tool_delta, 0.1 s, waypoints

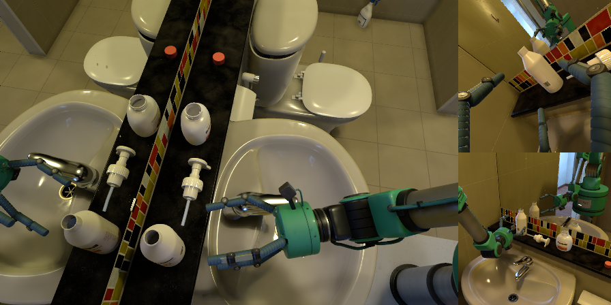R -34 583 85, -98 9 -15, -15 0 99, 128. Camera 689, 0 90 44, 100 0 0

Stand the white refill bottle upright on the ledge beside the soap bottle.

R510500478500500500500
